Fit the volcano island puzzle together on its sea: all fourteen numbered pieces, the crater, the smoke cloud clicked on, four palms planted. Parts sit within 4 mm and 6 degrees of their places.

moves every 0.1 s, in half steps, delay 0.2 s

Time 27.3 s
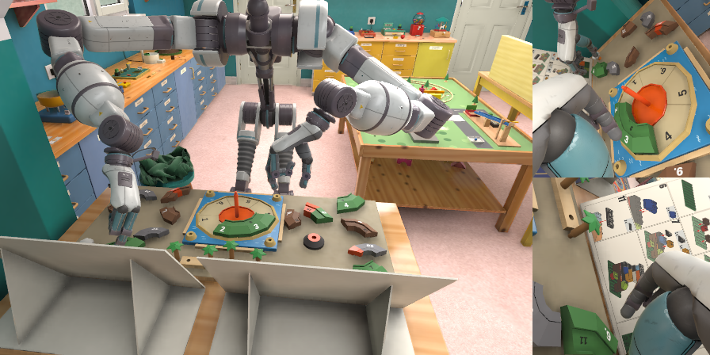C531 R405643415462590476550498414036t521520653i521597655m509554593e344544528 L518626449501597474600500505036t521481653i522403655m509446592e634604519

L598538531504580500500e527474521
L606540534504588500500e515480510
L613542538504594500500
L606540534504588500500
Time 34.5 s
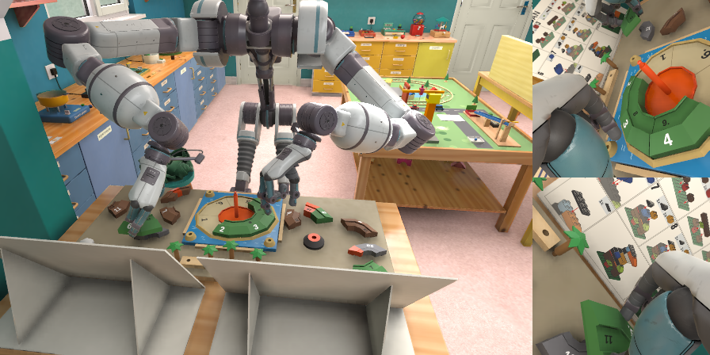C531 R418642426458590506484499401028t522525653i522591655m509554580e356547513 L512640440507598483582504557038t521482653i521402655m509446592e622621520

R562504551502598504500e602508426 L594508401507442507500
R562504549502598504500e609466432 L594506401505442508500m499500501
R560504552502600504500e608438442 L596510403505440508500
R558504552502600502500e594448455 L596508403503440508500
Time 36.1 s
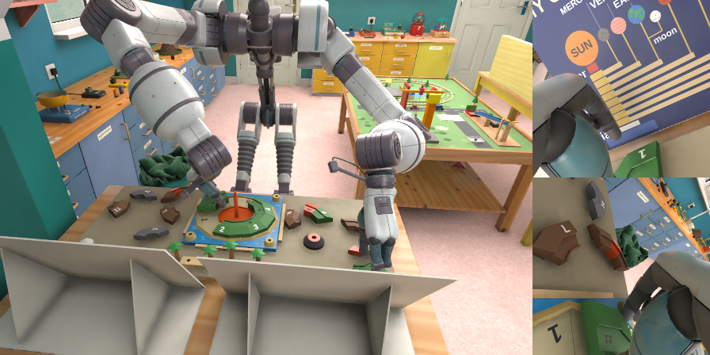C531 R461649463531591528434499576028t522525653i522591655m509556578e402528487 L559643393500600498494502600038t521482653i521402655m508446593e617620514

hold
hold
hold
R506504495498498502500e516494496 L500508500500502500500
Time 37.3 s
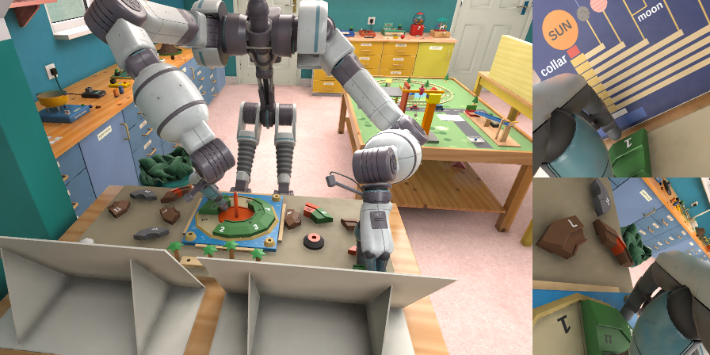C531 R462650461530592526434500575029t522525653i522591655m509556578e406527486 L559653393501600499497502600037t521481653i521403655m508446593e616624516

Rt500499500 Lt500500499i500501500
Ri500501500 Lt500495499i500505499m500500498
Rt500497500i500503500 Lt501490499i501510499m501501496
Rt500494500i500506500m500499504 Lt501487499i501513498
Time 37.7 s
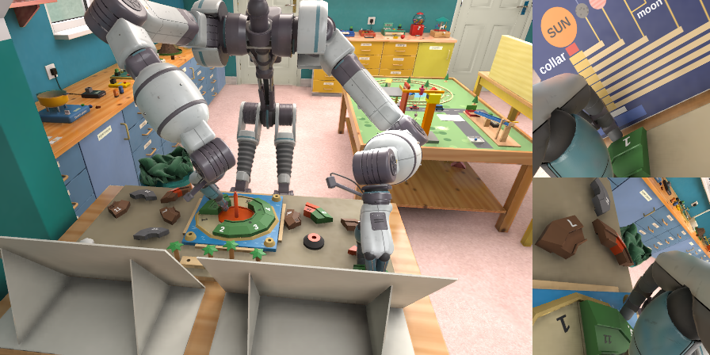C531 R462650461530592526434500575032t522523654i522593655m509556578e406527486 L559654393501600498497502600033t521479653i522406655m508446593e616624517

Rt500496500i500504500m500498509 Lm500500496
Ri500501500m500498509 Lt501486498i502514498m500500496
R500494500m500500508 L500494500m500500496
R498486500i499499500m500500506 L496484500500502500500m500500496
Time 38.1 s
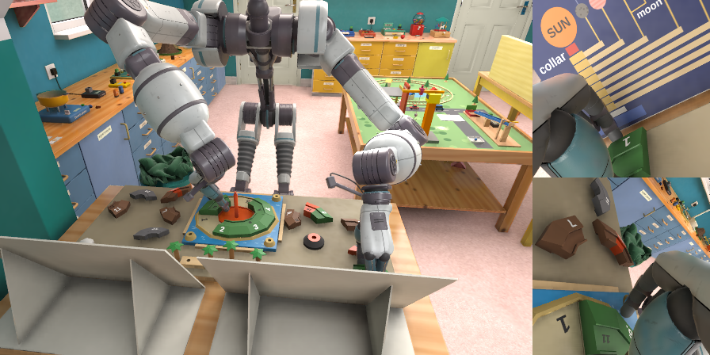C531 R462650461530592526434500575038t522518654i522598655m509554585e406527486 L559654393501600498497502600030t521477653i522407655m509447588e616624517

R492470499498492502500 L471472513500512500500m500500496
R483456496498480502500t500499500i500501500m500500502e497472508 L441464529500522500500
R460452488494450505500i500502500e501458512 L410460544500532502500m500499497
R436458483489420507500e508444515 L393460554502540502500
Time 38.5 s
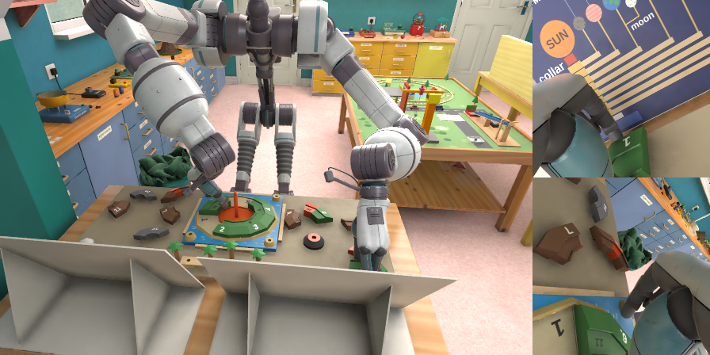C531 R461646461528592527431500572037t522518654i521597655m509554592e406524487 L555650395501600498503502600030t521477653i522408655m509447583e616623516

R423462478485406508500e503430524 L384464557502544500500
R419466481485402506500e488426534 L384466557500546500500m500499498
R415470481482402504500e467424546 L382466557502546502500
R416470483482402500500e444426559 L382468557502544502500
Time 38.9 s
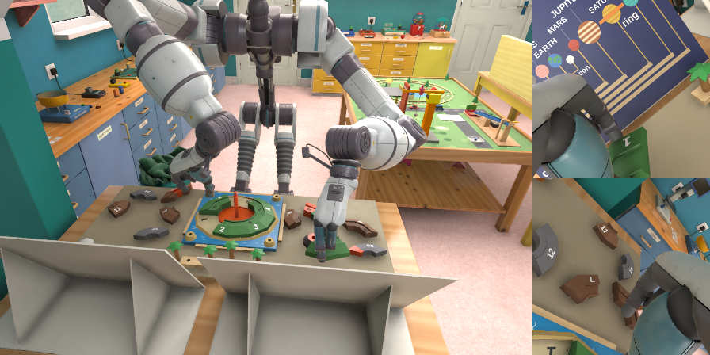C531 R447637457508595530403501523039t522517654i521599655m509554593e405513490 L532641406501600498531502595030t521477653i522408655m509446580e614622514

R420472485484408498500e425438567 L387470555502542502500
R424476488485414496500 L395474552502540500500
R432480489487422493500e380484582 L404478545502536502500
R438482489489430491500e359514590 L414484540502532502500
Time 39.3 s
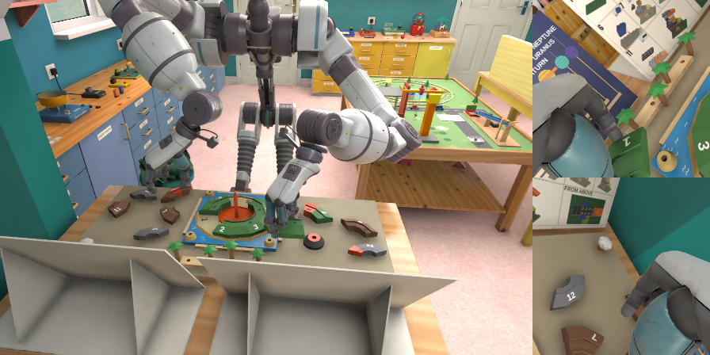C531 R429631453491598518411500455039t522517654i521599655m509554593e394499502 L508635418500600498560501580031t521477653i522408655m509445579e607622508

R441484491491434491500e350536601 L420486537502530502500
R443484490493436491500e353552611 L422490537502530500500
R443484490493438489500e362562620 L422494539500530500500
R442484488495438489500e375566625 L420498539500530500500
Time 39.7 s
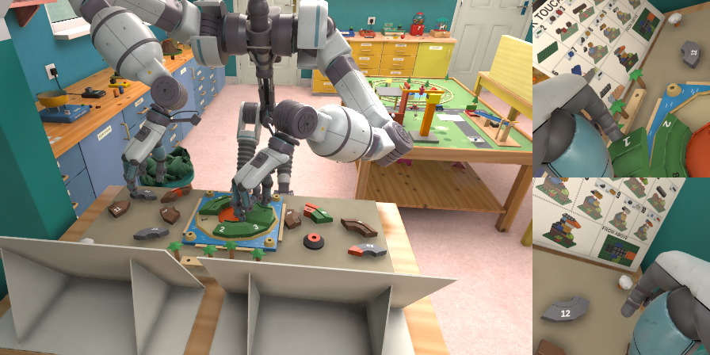C531 R416627450490599507445500417039t522517654i521599655m509554593e367500520 L490632427499600499577501564031t521477653i522408655m509445579e598623502

R445484490495440489500e395570620 L414508542502532502500
R449486490497444488500e412576610 L401524547502536502500
R455490491499454490500e435566588 L405546547502536500500
R467492492499468492500e460548557 L428564536500528500500
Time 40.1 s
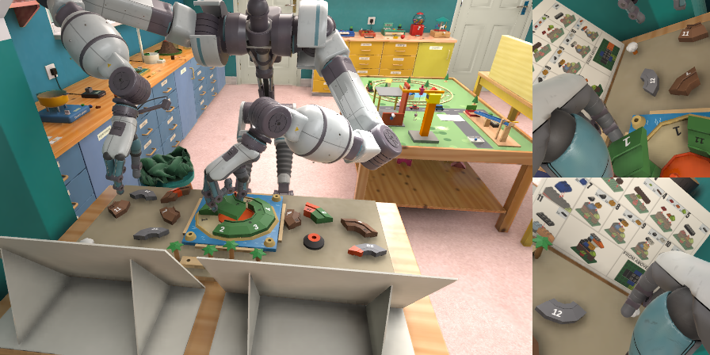C531 R404623447495600500486500401039t522517654i521599655m509554593e342512544 L472632436499600500590501544031t521477653i522408655m509445579e588623497

R483494494499482494500e479528530 L458568521500516502500
L485556508500508502500
L498536502
hold
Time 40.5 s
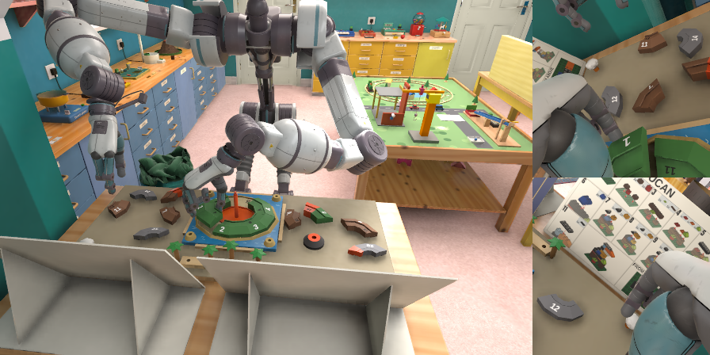C531 R398622446499600500507500400039t522517654i521599655m509554593e333522557 L457645442500600500596500527031t521477653i522408655m509445579e578628496

hold
hold
hold
L502504502498500500500
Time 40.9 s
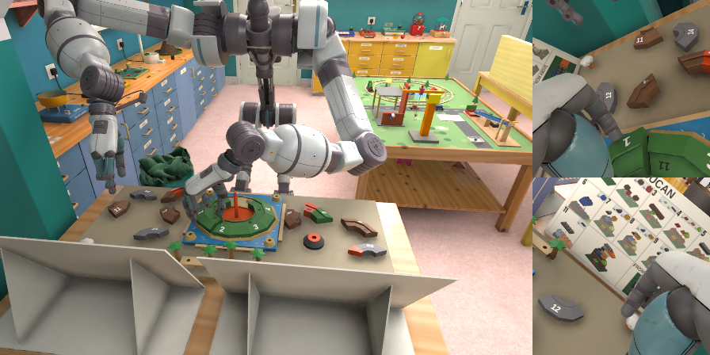C531 R399622446500600500507500400039t522517654i521599655m509554593e333523557 L458648443499600500596501526031t521477653i522408655m509445579e578630498

L504506504494500501500
L504508504
L504506504
L504506502
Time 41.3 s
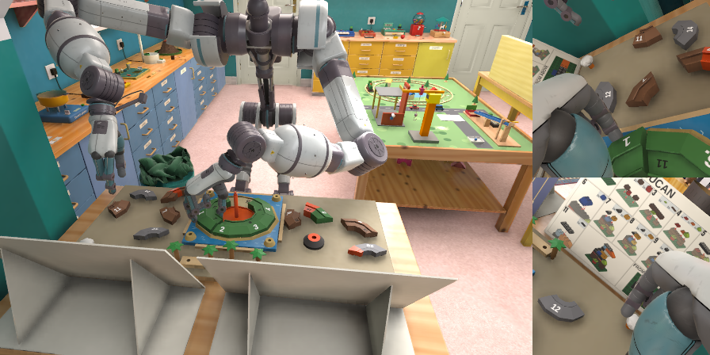C531 R399622446500600500507500400039t522517654i521599655m509554593e333523557 L458649443499600497596502526031t521477653i522408655m509445579e578630499

L502504500t501490499i501510499
Lt500497500i500503500
L500498500t500501500i500499500
hold
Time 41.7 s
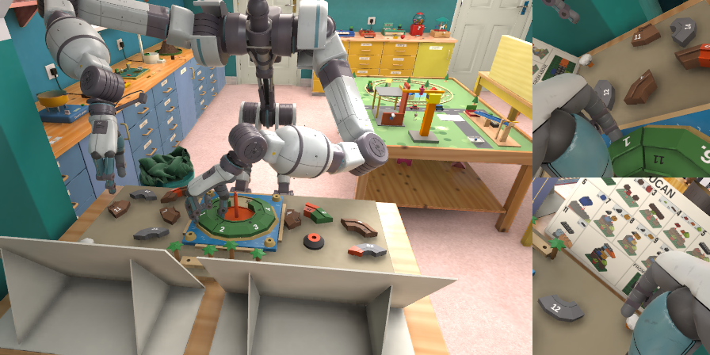C531 R399622446500600500507500400039t522517654i521599655m509554593e333523557 L459650443499600497596502526031t521478653i522407655m509445579e579631499

Lt500501500
Li500499500
Lt500503500i500497500
Lt500505500i500495500m500501504
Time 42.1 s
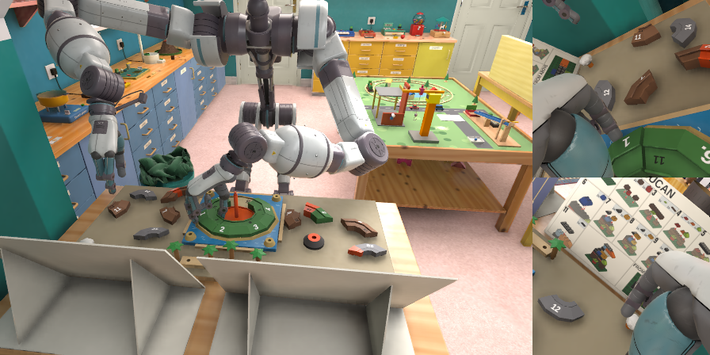C531 R399622446500600500507500400039t522517654i521599655m509554593e333523557 L459650443499600497596502526034t521479653i522406655m509445579e579631499

Lt500504500m500501508
Lt500502500m500501510
R502502500t500502500i500498500 Lm500500508
R506506501500506498500t499505500i500495500e494520501 L500494500m500500506
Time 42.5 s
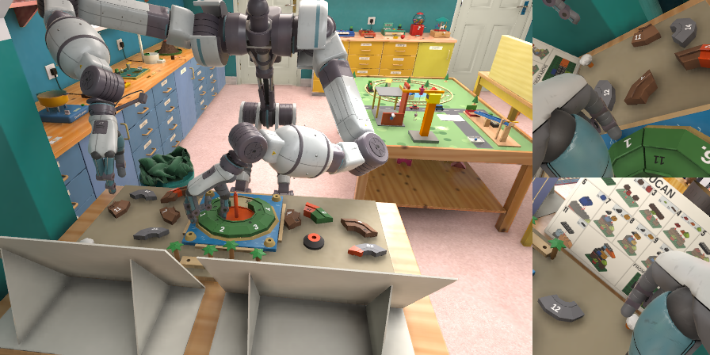C531 R399622446500600500507500400039t522517654i521599655m509554593e333523557 L459650443499600497596502526040t521484653i522401655m509446585e579631499

R515512504499516494500t499505500e490540499 L500484500
R525522509499530488500t500505500i501494500e488554497 L500466500
R536532512498544482500t500501499i500497499e492560487 L502448502500502498500t500498500i500502500m500499501
R546542517496556478500t501505499i501494499m500500499e497556476 L519424504498516498500i500501500
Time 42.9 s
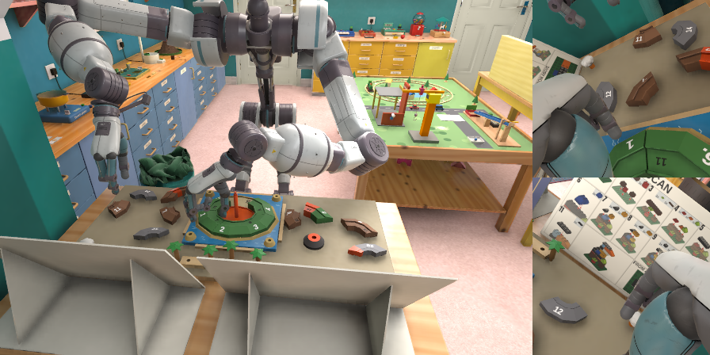C531 R401623446503600499498499400032t521522654i521595655m509554593e332527557 L459648443499600497596502526040t521484653i522401655m509446592e579630499

R552544518493562477500t500502500i500499500m500500501e511542458 L537406504496534500500t500499500
R559548522489566475500t500503500i500497500m500500499e518536446 L563416509496556500500t500499500i500501500e541444473
R563552523487568477500t500499500i500501500m500500501e525542433 L586440515496576498500t500494499i500506499m500500499e548446483
R561546521486564479500t500499500e534542424 L600456513494588501500t500498500i500502500m500501500e527466493
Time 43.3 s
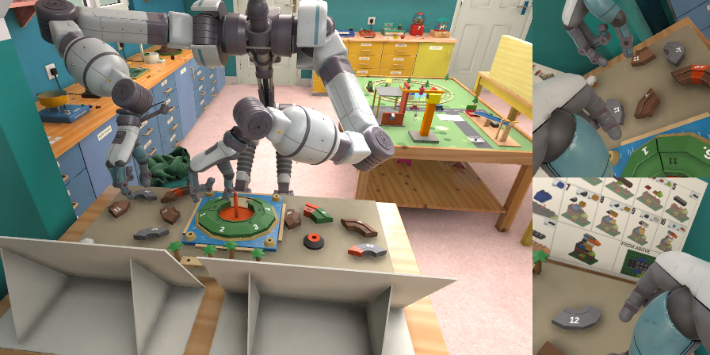C531 R411632450518598492458500409026t521525653i522590654m509554593e331538552 L464631444499600495600502509039t521483653i522402655m509445593e581623494

R553548522486558483500e538546421 L602484517496594502500t500497500i500503500e540470498
R540534516487546487500e533548438 L602498517496596504500t500501500i500499500
R529522511491530493500e522552461 L606504514496596502500
R515512506496516496500e510538483 L604512517496596504500m500499500e545442491
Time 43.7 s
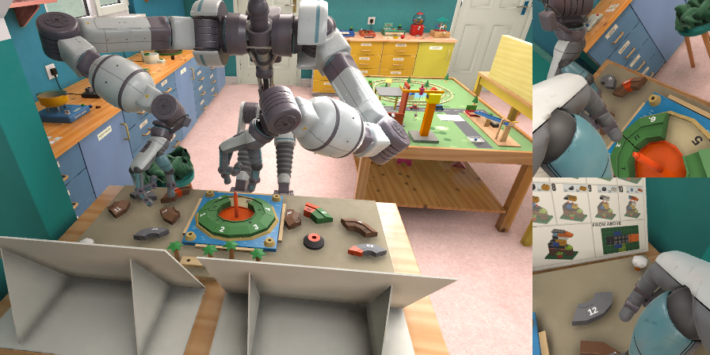C531 R424641453524593471422501437027t521525653i522591654m509554593e338547537 L484624448493599491585501447033t521479653i522406655m509446593e591615492

L602516515496596504500e566398483
L606520512498594504500e570376480
L606522512501594506500e559374483
L606530512503594506500e547380489
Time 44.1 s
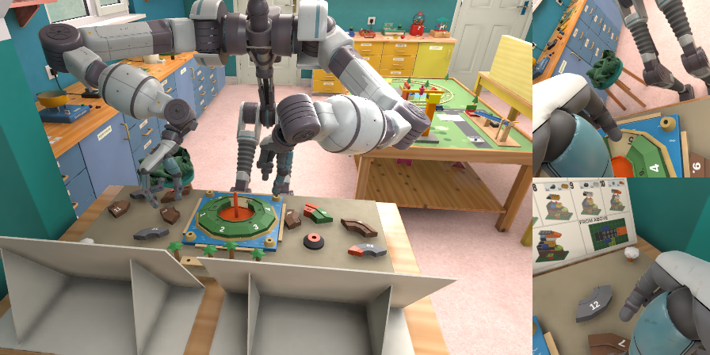C531 R426643454523591466416501446027t521525653i522591654m509554593e340555532 L506627451483598494530499405035t521480653i522405654m509445593e602602491

L604538513503594506500e537384492
L592548512504582504500e526404495
L574552510504566502500e514426496
L547548505502544500500e502462496
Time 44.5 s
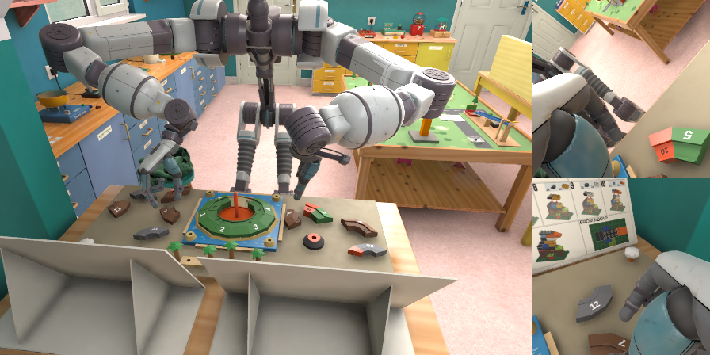C531 R426644454523591466416501446027t521525653i522591654m509554593e340555532 L527634455478597508463499407035t521480653i522404654m509445593e614577488

L524540501500522500500e500490498
L508524501
L502508500500502498500
hold
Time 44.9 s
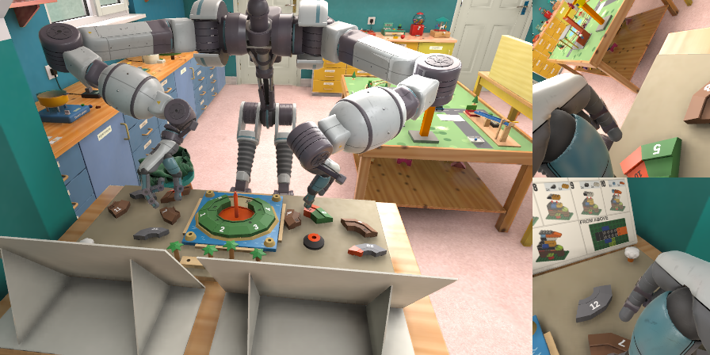C531 R426644454523591466416501445027t521525653i522591654m509554593e340554532 L536643456480597515439500420035t521480653i522404654m509445593e615567488

hold
L500510502
L502520502
L502536502502500500500
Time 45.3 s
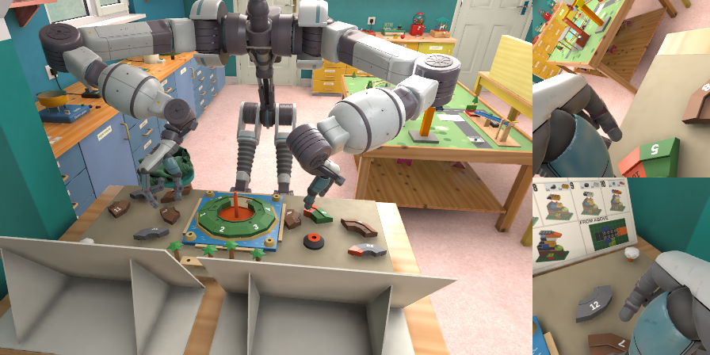C531 R426643454523591466416501445027t521525653i522591654m509554593e340555532 L536643456481597515439500421035t521480653i522404654m509445593e615568488

L500546502502502500500
L500542502
L500526500t500498500i500501500
R500500500 L500512500t500495500i500504500
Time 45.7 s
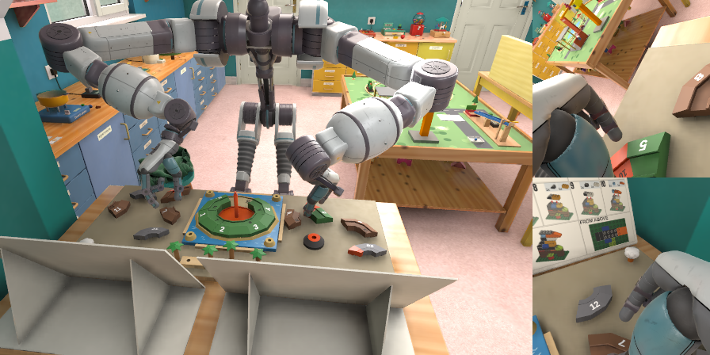C531 R426644454523591466416501446027t521525653i522591654m509554593e340555532 L536651456482597516438501421035t521480653i522404654m509445593e614571488

L500504500
L500502500t500496500i500504500
Lt500496500i500504500
Lt500498500i500502500
Lt501493499i501507499m500500497
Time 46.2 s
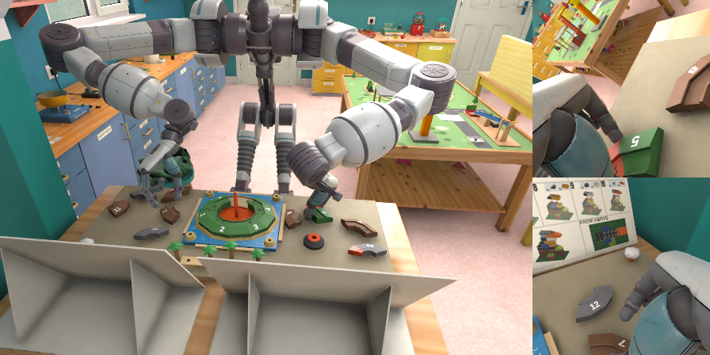C531 R426644454523591466416501445027t521525653i522591654m509554593e340555532 L536654456481597516438501421029t521476653i522408655m509445593e614573488

L500500500t501489498i501511498m500501496
L500494500t501488498i501511498m500501496e498488496
L496482500500498498500t501487498i502512498m500500496e498488496
L478460504500492500500m500500496e495486494
L455442513500484500500m500500496e491482491
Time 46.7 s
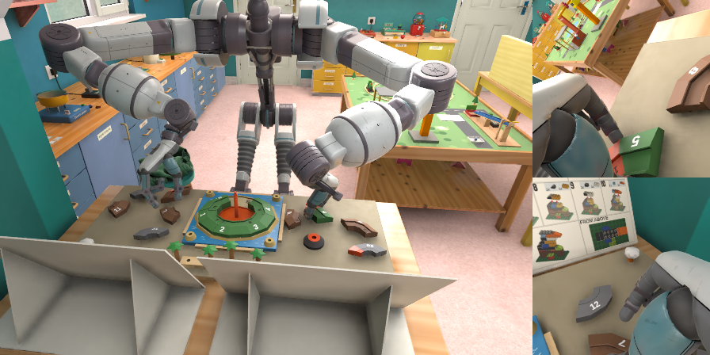C531 R426644454523591466416501445027t521525653i522591654m509554593e340555532 L536653456482597516439501421026t521474653i522409654m509446589e614572488

L426434518500474500500i501513498m500500496e480482484
L404438523500466500500e472486479
L390444526500462502500m500500496e463490476
L386450529500460502500e463494478
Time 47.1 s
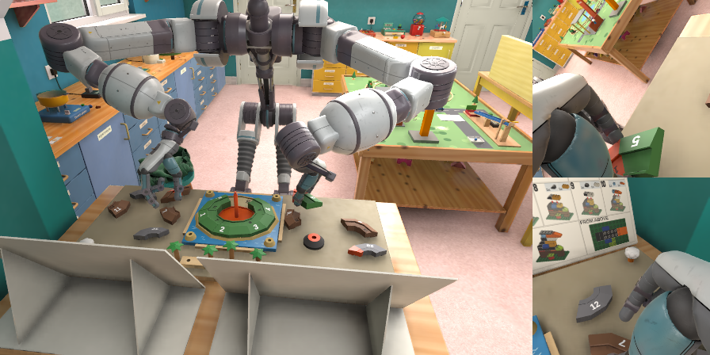C531 R426643454523591466416501445027t521525653i522591654m509554593e340554532 L524641459480597512451501413026t521474653i522410654m509446583e612569486

L382460529500458502500e459498476
L381474529500456502500m500499498e457502477
L384504529498458502500e458514481
L394536526498462504500e458528485
